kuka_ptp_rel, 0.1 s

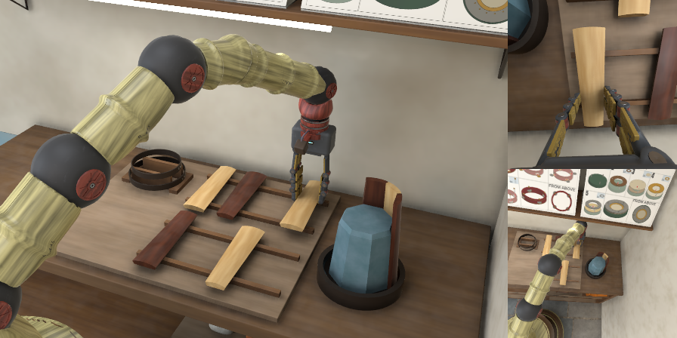R joints 0 53 -2 64 1 64 -21, 810 7 64, 0 1 -100, -37 93 1, 48. Torso joints 98. Base. Camera -134 -713 839, 62 59 -52, 70 -72 1

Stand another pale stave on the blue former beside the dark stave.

PTP_REL {A1 0.45, A2 -1.81, A3 0.26, A4 1.67, A5 1.35, A6 -0.86, A7 -1.55}
GRIP(36.2)
